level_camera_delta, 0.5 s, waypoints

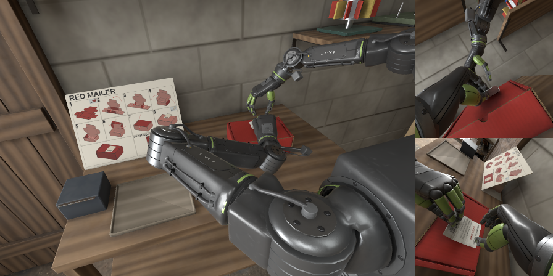R 184 402 732, -1 100 0, -100 -1 3, 34, tips 15 22 124, 21 71 125, 4 72 125, -13 72 122, -27 74 109. L 193 426 654, 12 59 80, -3 80 -59, 0, tips 15 -40 125, 20 -52 125, 3 -51 125, -13 -47 122, -28 -49 110. Base. Camera 1379, -4 57 82, 100 8 0

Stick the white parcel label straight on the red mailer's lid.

R500511498499500500501t500500500i500501500m500500500r500501500l500500500 L500503501489500499500t500492497i500505498m500503498r500500500l500500500 B499500500
